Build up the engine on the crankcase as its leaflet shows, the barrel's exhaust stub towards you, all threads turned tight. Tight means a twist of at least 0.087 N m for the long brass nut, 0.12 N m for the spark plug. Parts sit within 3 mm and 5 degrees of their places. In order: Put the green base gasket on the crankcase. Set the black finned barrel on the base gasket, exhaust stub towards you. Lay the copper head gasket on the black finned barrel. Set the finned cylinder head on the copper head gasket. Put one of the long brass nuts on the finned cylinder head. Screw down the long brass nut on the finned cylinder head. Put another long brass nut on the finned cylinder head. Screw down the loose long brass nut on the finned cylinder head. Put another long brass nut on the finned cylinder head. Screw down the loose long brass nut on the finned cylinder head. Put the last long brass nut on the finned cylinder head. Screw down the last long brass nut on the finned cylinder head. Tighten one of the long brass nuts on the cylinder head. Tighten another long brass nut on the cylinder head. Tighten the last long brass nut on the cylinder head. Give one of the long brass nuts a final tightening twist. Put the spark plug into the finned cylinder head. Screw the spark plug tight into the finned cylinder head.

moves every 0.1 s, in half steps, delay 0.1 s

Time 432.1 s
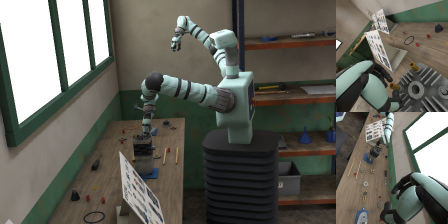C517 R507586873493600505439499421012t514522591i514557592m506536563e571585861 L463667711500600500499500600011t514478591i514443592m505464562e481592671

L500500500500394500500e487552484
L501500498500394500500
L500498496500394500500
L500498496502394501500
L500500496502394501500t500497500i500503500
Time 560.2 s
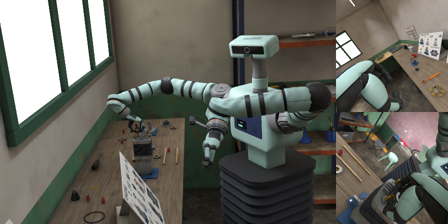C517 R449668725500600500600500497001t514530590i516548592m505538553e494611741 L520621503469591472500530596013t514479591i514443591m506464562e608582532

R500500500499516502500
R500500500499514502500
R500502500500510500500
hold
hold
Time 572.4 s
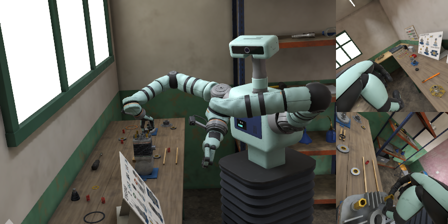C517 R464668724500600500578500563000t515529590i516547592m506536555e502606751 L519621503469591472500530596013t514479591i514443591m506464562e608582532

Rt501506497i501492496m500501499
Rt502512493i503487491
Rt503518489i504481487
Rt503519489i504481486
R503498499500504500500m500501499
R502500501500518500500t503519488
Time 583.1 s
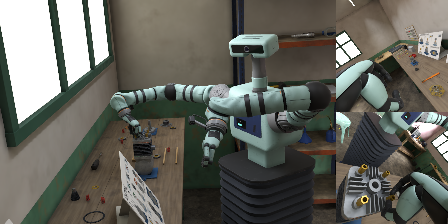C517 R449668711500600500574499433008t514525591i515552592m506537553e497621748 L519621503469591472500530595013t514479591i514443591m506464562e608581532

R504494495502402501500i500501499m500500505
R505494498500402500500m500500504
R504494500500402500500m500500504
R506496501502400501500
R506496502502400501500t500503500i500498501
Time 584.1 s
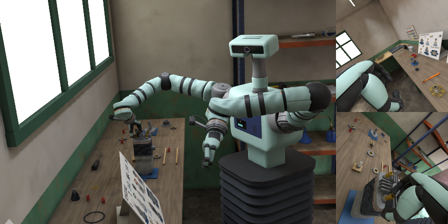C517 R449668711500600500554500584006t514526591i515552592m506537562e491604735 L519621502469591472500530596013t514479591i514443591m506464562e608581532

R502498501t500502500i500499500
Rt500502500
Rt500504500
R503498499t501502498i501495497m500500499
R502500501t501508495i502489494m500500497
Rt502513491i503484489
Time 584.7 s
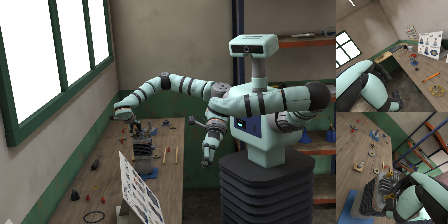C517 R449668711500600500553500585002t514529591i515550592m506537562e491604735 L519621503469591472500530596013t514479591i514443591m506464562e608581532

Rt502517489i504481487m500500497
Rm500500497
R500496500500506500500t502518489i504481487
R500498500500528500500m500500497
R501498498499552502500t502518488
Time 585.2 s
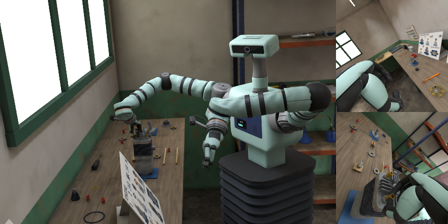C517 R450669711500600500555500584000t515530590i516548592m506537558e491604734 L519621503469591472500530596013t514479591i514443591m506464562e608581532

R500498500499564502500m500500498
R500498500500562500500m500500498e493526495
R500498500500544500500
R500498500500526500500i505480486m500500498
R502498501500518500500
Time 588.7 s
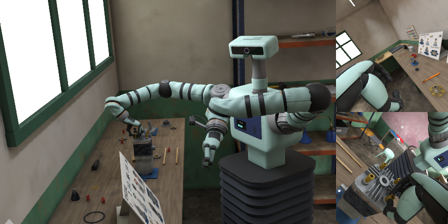C517 R449668711501600500600499495001t514529590i516548592m506538552e491614736 L519621503469591472500530596013t514479591i514443591m506464562e608582532

R502496501500490500500t500498500i500502500
R502496501499482502500t500497500i500502500
R504496500499448502500t500494500i499507499m500499502
R504496500502414501500i498509499m500499505
R504496500502400501500i499506499m500498506
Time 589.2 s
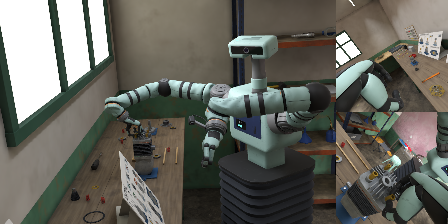C517 R449668711500600499598500520006t513526590i515551592m506538553e490611735 L519621503469591472500530595013t514479591i514443591m506464562e608582532

R504496500500396500500t501498500m500499506
R504496502501396498500m499500505
R503496503501406498500t501500500m499500504e512486518
R504496502500442500500
hold
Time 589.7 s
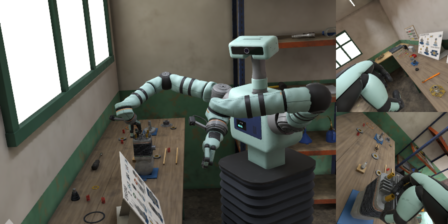C517 R449668711501600500540500592013t514522590i514557591m505536561e492603736 L519621502469591472500530596013t514479591i514443591m506464562e608582532

hold
Rt500502500i500498500
Rt500505500i500495500
hold
R504498502i500495500
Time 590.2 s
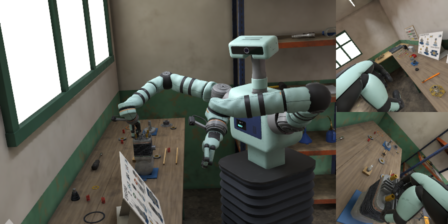C517 R449668711500600500532500595010t514523590i514556591m505536562e493603737 L519621503469591472500530596013t514479591i514443591m506464562e608582532

Ri500495500
Rt500501500i500495500
Rt500501500
Rt500502500i500498500
Rt500502500i500500499
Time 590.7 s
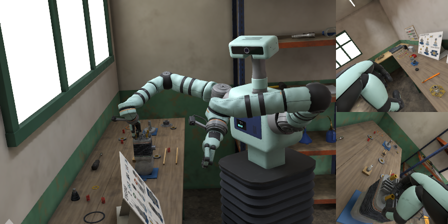C517 R449668711500600500532500595002t515528590i515550592m505536562e493603737 L519621503469591472500530596013t514479591i514443591m506464562e608582532

Rt500500499i500497498
Rt501505497i502492496m500501499
Rt501510494i502488493m500500497
Rt502513493i503486492
Rt502511494m500500497
Rt501512494m501500497
Rt502511495i501488493
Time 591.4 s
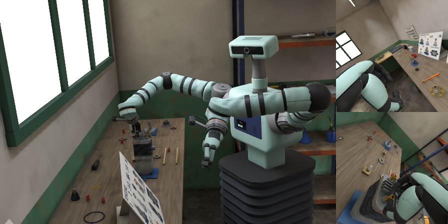C517 R449668711500600500532500595000t514530589i516548591m505536559e493603737 L519621503469591472500530596013t514479591i514443591m506464562e608582532

Rt503510496i502489494m500500497
R503498497t503508496i502490494
Rt503507497i502491495m500500497
Rt502506497
R503500499t502508496i502490495m500501498
Rt503514492i503485490m500501500
Rt503518489i504481487m500501500
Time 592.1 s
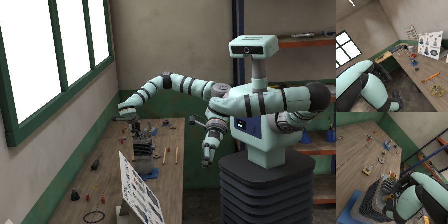C517 R449668711500600500532500595000t515530590i516548592m505537553e493603737 L519621503469591472500530596013t514479591i514443591m506464562e608582532

Ri504481486m500501500
R503500499500502500500t504519488
R503500499500508500500i505480486m500500499
R503500497500514500500
R503500497500516500500
R503500499500516500500
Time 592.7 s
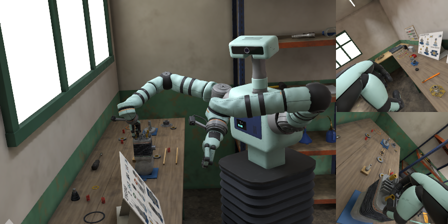C517 R449668711500600500537500593000t514530590i515548592m505538553e492604736 L519621503469591472500530596013t514479591i514443591m506464562e608582532

R501500498500518500500
R501500498500516500500
R503500499500510500500
hold
hold
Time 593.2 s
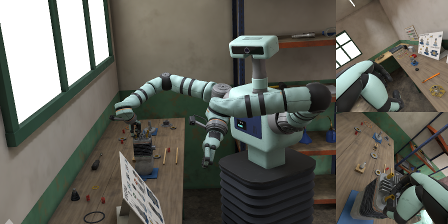C517 R449668711500600500550500587000t514530590i515548592m505538553e492604735 L519621503469591472500530596013t514479591i514443591m506464562e608582532

hold
R503500499500504500500
R501500498500506500500
R501500498500508500500
R503500499499508502500
R503500499499508502500
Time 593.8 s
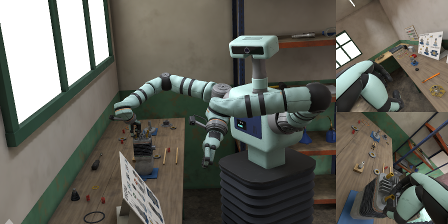C517 R449668711500600500553499585000t514530590i515548592m505538553e491605735 L520621503469591472500530596013t514479591i514443591m506464562e608582532

R503500499500508500500
R503500499500508500500
R503500499500508500500
R503500499500508500500
R503500499500508500500
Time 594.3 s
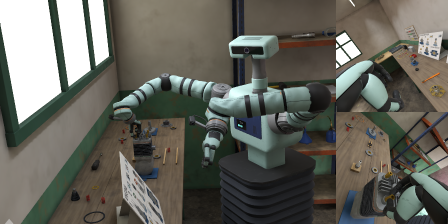C517 R449668711500600500559500581000t514530590i515548592m505538553e491605735 L519621503469591472500530596013t514479591i514443591m506464562e608582532

hold
hold
R503500499500504500500
R503500499500508500500
R502500501500508500500
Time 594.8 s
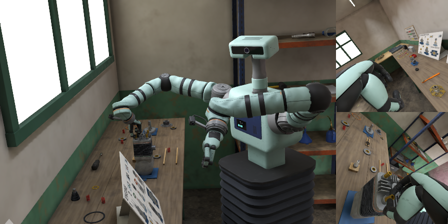C517 R449668711500600500562500579000t514530590i515548592m505538553e491605734 L519621503469591472500530596013t514479591i514443591m506464562e608582532

R502500501500508500500
R502500501500508500500
R502500501500508500500
R502500501500508500500
R502500501500508500500
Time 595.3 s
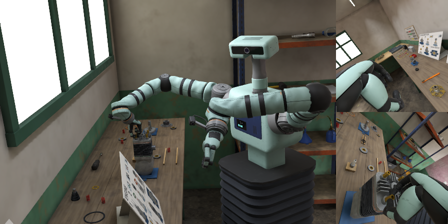C517 R449668711500600501567500574000t514530590i515548592m505538553e491606734 L519621503469591472500530596013t514479591i514443591m506464562e608582532

R503500499500508500500
R503500499500508500500
R502500501
hold
hold
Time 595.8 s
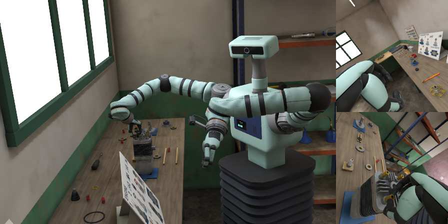C517 R449668711500600501571499570000t513530590i515548592m505538553e490606733 L519621503469591472500530596013t514479591i514443591m506464562e608582532

R502500501499504502500
R502500501499506502500
R502500501498506499500
R502500501498508499500
R502500501500508500500
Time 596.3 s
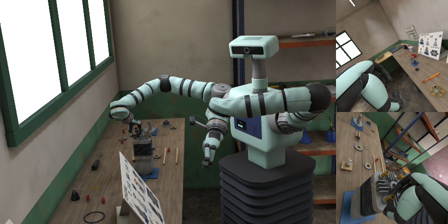C517 R449668711500600500574500568001t513530590i515548592m505538553e491606734 L519621503469591472500530596013t514479591i514443591m506464562e608582532

R502500501500506500500
R502500501500506500500
R502500501500506500500
R502500501500506500500
R502500501500506500500
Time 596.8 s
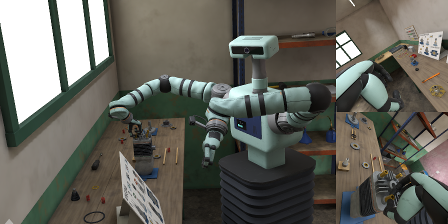C517 R449668711500600500577500564001t513530590i515548592m505538553e490607733 L519621503469591472500530596013t514479591i514443591m506464562e608582532

hold
hold
Rt503510495i502489493
Rt501500500i500499500
Rt499499500i499501500
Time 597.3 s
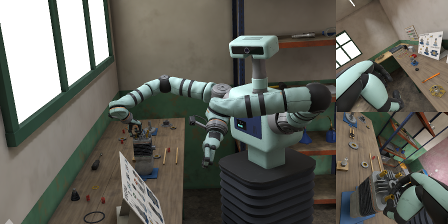C517 R449668711500600500578500562001t514530590i518548592m505538553e490607733 L520621502469591472500530596013t514479591i514443591m506464562e608582532

Rt499498500i497502500
Rt500497500i499503500
Rt500497500i499503500
Rt500492501i498508499m500499504
Rt501495500i499506499m500499506
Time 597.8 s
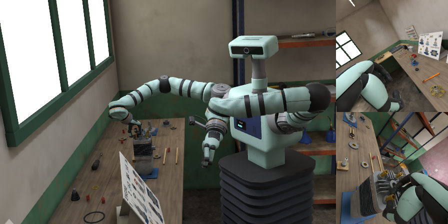C517 R449669711500600500578500562006t513526590i515551593m505538553e490607733 L519621503469591472500530596013t514479591i514443591m506464562e608582532

Rm500498506
Rm500500505
Rt501500500m500500504
hold
R502496501
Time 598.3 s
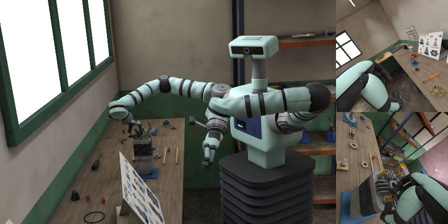C517 R449669711500600500579500562012t514522590i514557592m505536561e490607733 L519621503469591472500530596013t514479591i514443591m506464562e608582532

hold
R504492500m500500501
R504486500
R502478501
R502472501
R502476501e501480492
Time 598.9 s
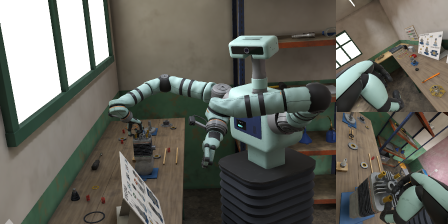C517 R449666711500600500579500562012t514522590i514557592m505536562e491606733 L519621503469591472500530596013t514479591i514443591m506464562e608582532

R502486501
hold
hold
R515496500500494500500
R533496499500488500500
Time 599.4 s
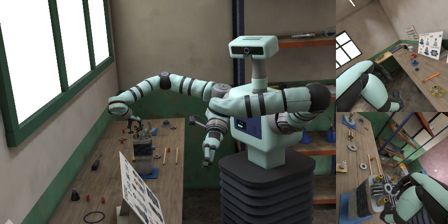C517 R449663711500600500579500562012t514522590i514557592m505536562e491603733 L519621503469591472500530596013t514479591i514443591m506464562e608582532

R549496497500480500500
R558496497500474500500
R551496498500478500500
R538496499498484499500
R520496498499492497500
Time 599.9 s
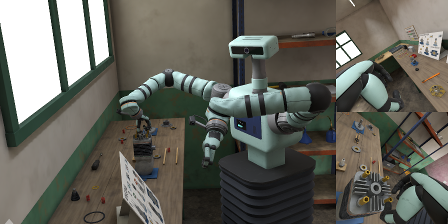C517 R461663710499600500566500575012t514522590i514557592m505536562e496601741 L520621503469591472500530596013t514479591i514443591m506464562e608582532

R507498499501498498500
hold
hold
R503504503500498500500
R503512503500494500500
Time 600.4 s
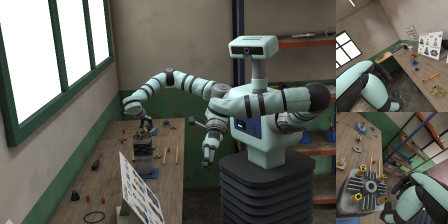C517 R463663710500600500563500578012t514522590i514557592m505536562e497600742 L519621503469591472500530596013t514479591i514443591m506464562e608582532

R503518503500494500500
R502520501500494500500t500503500i500497500
R502516501t500505500i500495500
R502508501
R502502501i500495500
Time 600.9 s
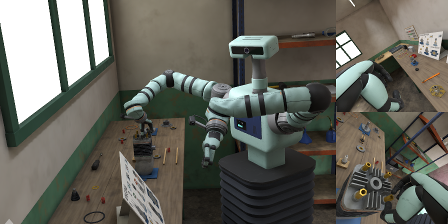C517 R463668710500600500559499581009t514524590i514555592m505536562e496602742 L519621503469591472500530596013t514479591i514443591m506464562e608582532

Ri500495500
Rt500501500i500495500
R502498501500502500500t500502500i500495500
R502498501t500502500i500497500
Rt500503500i500500499
